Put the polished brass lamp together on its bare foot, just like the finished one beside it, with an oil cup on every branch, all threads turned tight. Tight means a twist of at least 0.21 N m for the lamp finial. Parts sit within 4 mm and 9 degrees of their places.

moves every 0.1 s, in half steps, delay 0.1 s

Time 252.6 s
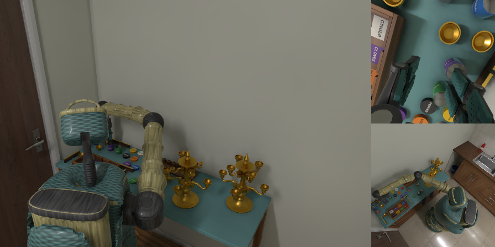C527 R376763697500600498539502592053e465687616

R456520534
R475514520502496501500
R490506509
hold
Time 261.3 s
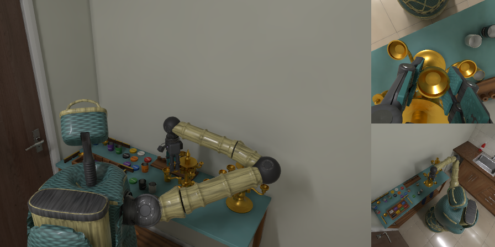C527 R494727577504600501464500593040e593686515

R498500501501500498514
hold
R500500500500500500500
R500498500
R500496500
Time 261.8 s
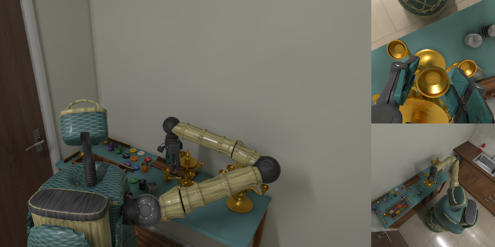C527 R494727578504600502464500593054e593686515

R498484501
R496468501
R488448503500502500500
R476438511e480462525
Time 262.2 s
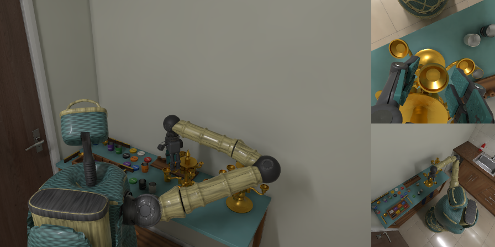C527 R494724578504600502464500593054e593684515

R454456528500508500500e468450549
R430486546500512500500e455440574
R411508559498516501500
R399518567498518501500
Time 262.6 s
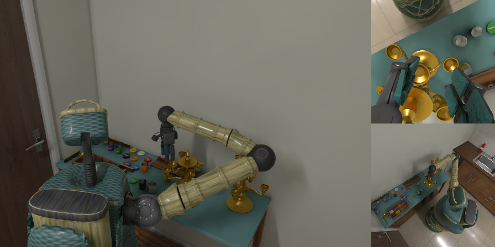C527 R485715583504600502469500595054e586674525

R393522569501518502500
R391522569502518501500e416448604
R392524571501518502500e411458603
R392528571501520502500e406464600
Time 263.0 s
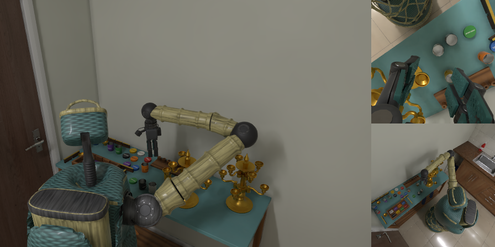C527 R463719598504600500482500598054e569659547

R394530571501520504500e406470592
R395532568503518503500e404478586
R395534568503518503500e401486583
R395538568501520502500e400494579
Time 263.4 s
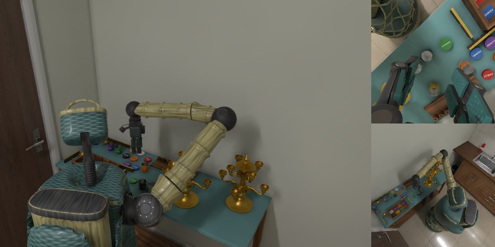C527 R441725613504600499497501600054e548652567

R397540568501520502500e399498575
R399542567503518503500e400506571
R399544567503518503500e398510565
R399546567502520501500e397516561
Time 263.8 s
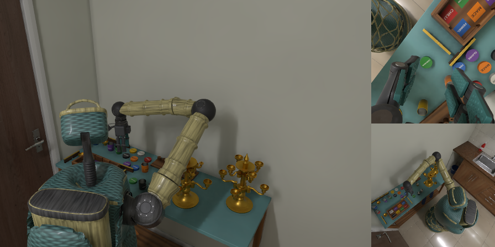C527 R419733628503600499511501599054e526652584

R399546567502520501500e397522559
R399546567501518504500e397526555
R399546567501518504500e396530549
R399548567502520501500e393536546
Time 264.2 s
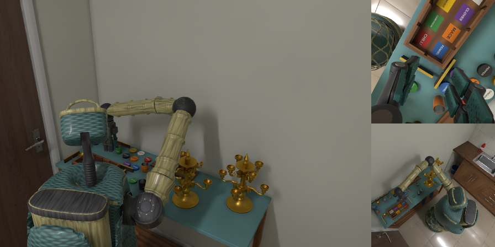C527 R397742643502600498524501597054e503656597

R399548567502520501500e393540540
R399546567502518501500e392544536
R399546567502518501500e391550532
R399546567503520503500e389552526
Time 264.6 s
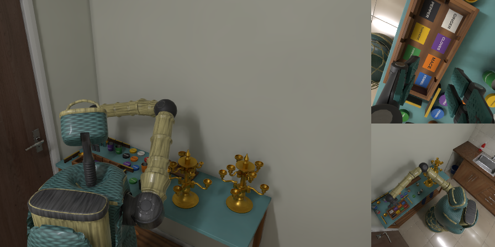C527 R376752657502600498538501593054e479665606

R401548567503520503500e387558521
R403546566504518501500e386564515
R411540559504516501500e395562510
R427534549502514501500
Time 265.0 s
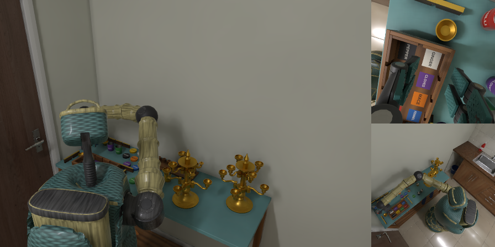C527 R355761671501600498550501586054e454678611

R450524535502510501500
R471516521502506501500
R486506510
hold
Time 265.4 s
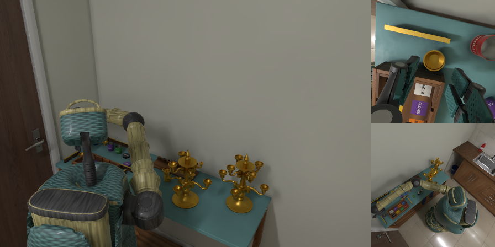C527 R343767679500600499557501582054e438687611

hold
hold
hold
hold
R502500501
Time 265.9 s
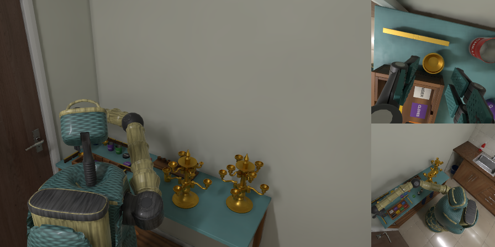C527 R342767680500600500557500582054e438687611

hold
hold
R502500499
hold
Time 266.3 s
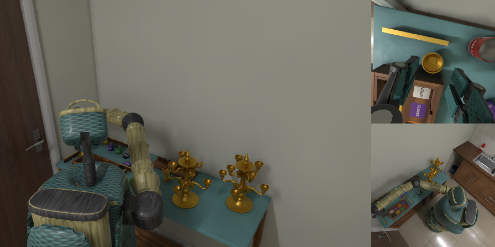C527 R343767680500600500557500582054e438687612

R500500500
R492504500
R488510501
R490528501
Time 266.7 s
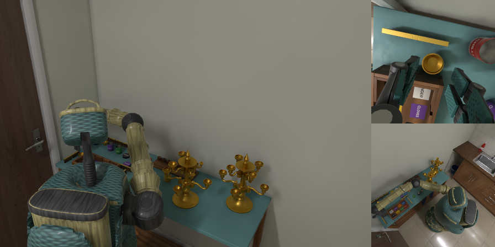C527 R342767680500600500557500582054e438687612

R496546501
R500556500e500528506
R500556500e502532508
R500548500e502528506
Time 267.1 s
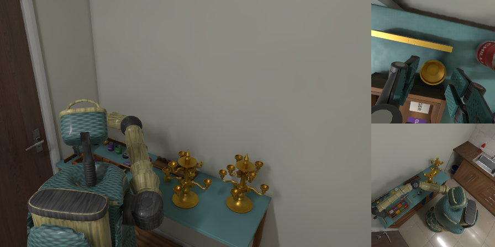C527 R341778680500600499557500582054e436692612

R500534500e501518504
R499520498
R502508499
R502504499
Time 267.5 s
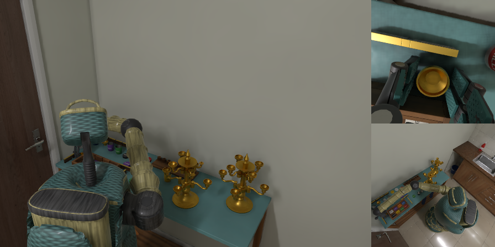C527 R341784680500600500557500582054e436697613

R500502500502500499460
R500500500500500500460
R499498498500500500460
R500500500500500500490
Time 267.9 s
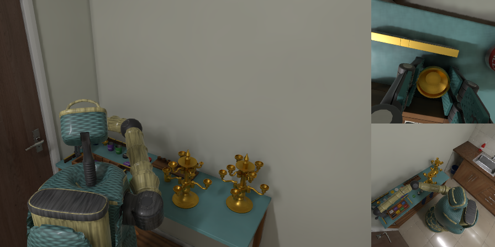C527 R341784680500600500557500582040e436697613

R500500500500500500490
R500494500500500500490
R500488500
R500478500
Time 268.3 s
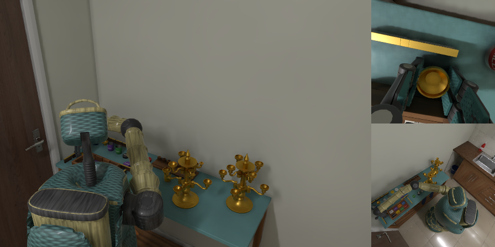C527 R341784680500600500557500582039e436697613

R500470500
R500452500
R502436499e508470493
R512418497e519460494
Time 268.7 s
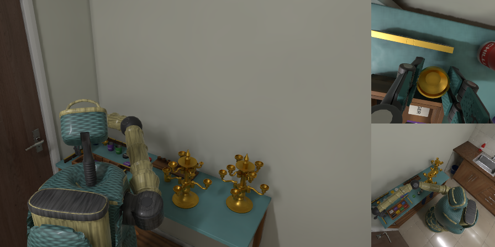C527 R341776680500600500557500582039e436693612

R524412491500496500500e533448492
R555422482500492500500e565438495
R584440473500488500500e597436497
R603452468498486501500e615440495
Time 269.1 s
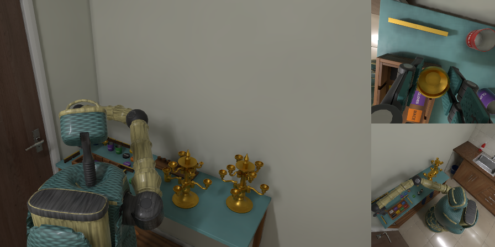C527 R347761678500600501555499584039e444682611

R609454466498484501500e620446490
R613454465498484501500e623450485
R614454462498484501500e619456480
R615454464498484501500e617458474
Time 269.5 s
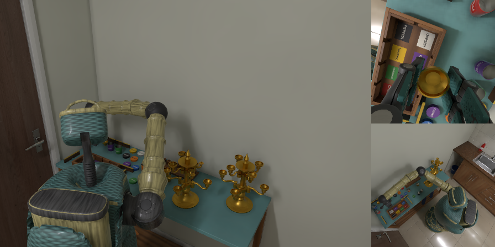C527 R372749670499600502544499590039e470669609

R613456465498482499500e614466471
R615456464498484499500e615472466
R615456464498484499500e613476461
R615454464498484501500e610480455
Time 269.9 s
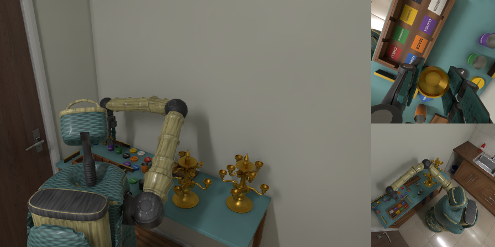C527 R397740662498600501533499595039e495661602

R613454465498484501500e607484452
R610456464498482499500e604488449
R610456464499482498500e601492446
R611456465500484500500e600496442
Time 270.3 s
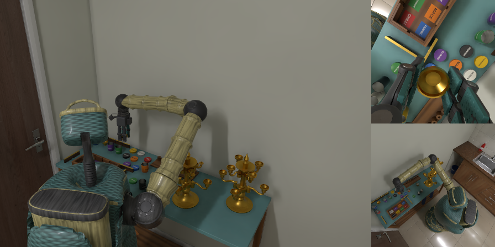C527 R420730654498600501520500598039e519657592

R613454465498484501500e599500438
R613454465498484499500e594504435
R613458465498484499500e589508434
R612458463499484498500e590512430
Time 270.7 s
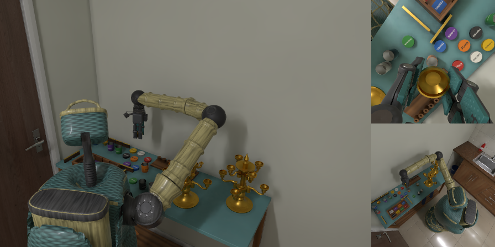C527 R444721646497600501509500600039e540657578

R613460459500484500500e587516427
R612466455498484501500e584522423
R611472451498482499500e579526423
R610478447498482499500e579532421
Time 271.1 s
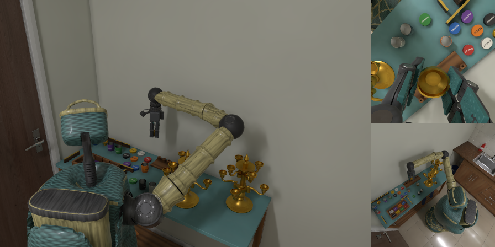C527 R468713637496600500497499600039e560660562

R608484443499484498500e575534415
R608490435500484500500e574544412
R605496432498484501500e570552411
R604502430498484499500e565556410
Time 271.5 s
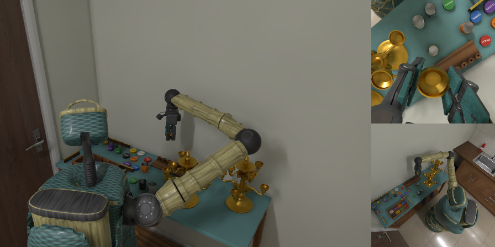C527 R491710623496600501484499599039e576669543

R601508427498482499500e559560410
R597508426498482499500e555564409
R595508426498484499500e548566409
R585508434498486499500e539564420
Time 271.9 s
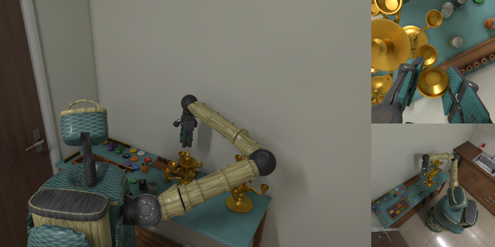C527 R513712608496600500472499596039e590682523

R569508444498490499500
R549506463498492499500
R531504476
R514502490
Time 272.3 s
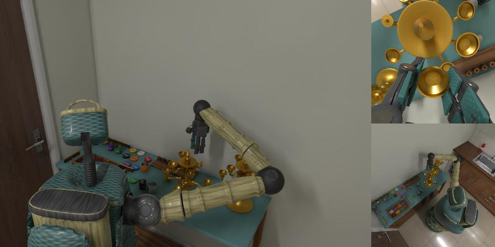C527 R525713598495600499465499594039e596694508

hold
hold
hold
hold
R498498501500498500500
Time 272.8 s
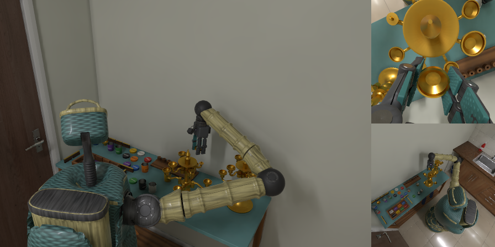C527 R527713596496600498465500594039e597695507

R496498501
hold
hold
hold
R505506494
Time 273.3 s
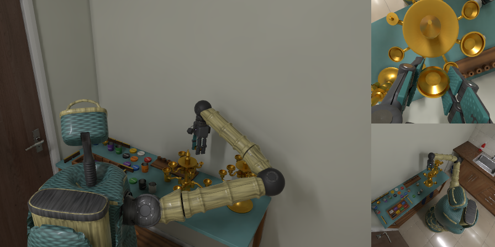C527 R527713596496600498464500593039e597695507

R511514488
R519526480
R522534477502500501500
R518536482
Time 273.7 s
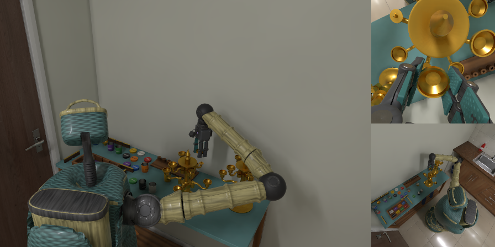C527 R530718593496600498464500593039e598698504

R508532491500500500500
R499526498
R498524499
R499520496
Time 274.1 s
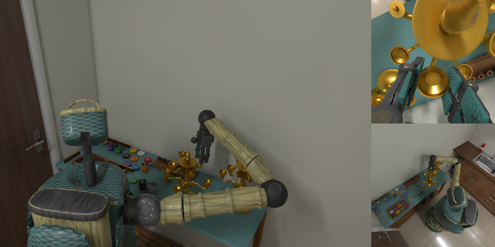C527 R532724592495600499464499593039e599704499

R497514497
R496506499
hold
hold
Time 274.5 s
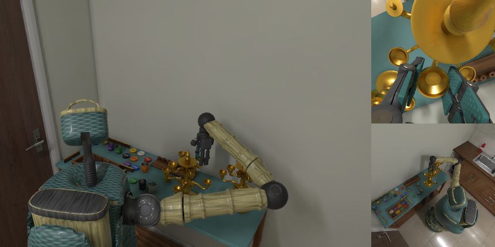C527 R532727591496600499464499593039e600705498

R498500501500500500514
hold
hold
hold
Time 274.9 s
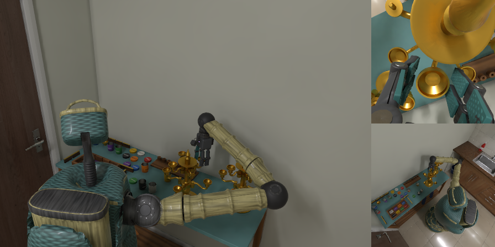C527 R532727591496600499464499593054e600705498

R498496499
R498484501
R499468502
R495448506500502500500
